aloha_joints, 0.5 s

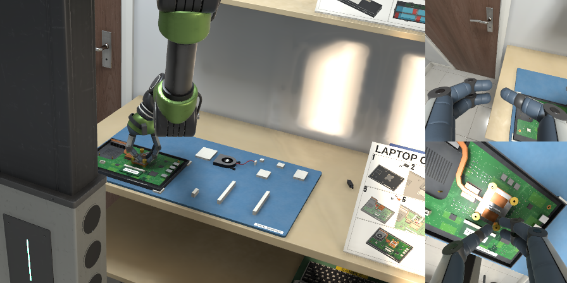R joints -32 14 69 36 -88 81, 442 70 902, 4 -5 -100, 61 -79 6, 11, tips 0 -15 146, 12 13 146, -12 13 147. L joints 42 -13 129 57 -96 58, 461 371 1152, 71 15 -68, 18 -98 -2, 12, tips 0 15 129, 12 -14 130, -12 -14 131. Torso joints 819. Base. Camera -997 -737 1854, 82 33 -47, 41 -91 7
[0.732, -0.219, 2.255, 0.988, -1.681, 1.008, 0.10, 0.000, 0.015, 0.129, 0.012, -0.014, 0.130, -0.012, -0.014, 0.131, -0.554, 0.248, 1.207, 0.634, -1.532, 1.420, 0.09, 0.000, -0.015, 0.146, 0.012, 0.013, 0.146, -0.012, 0.013, 0.147, 0.819, 0.000, 0.000, 0.000]

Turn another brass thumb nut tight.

[0.733, -0.220, 2.256, 0.989, -1.682, 1.008, 0.10, 0.000, 0.015, 0.129, 0.012, -0.014, 0.130, -0.012, -0.014, 0.130, -0.620, 0.413, 0.957, 0.290, -1.948, 0.477, 0.08, 0.000, -0.014, 0.145, 0.012, 0.013, 0.146, -0.012, 0.013, 0.146, 0.819, 0.000, 0.000, 0.000]
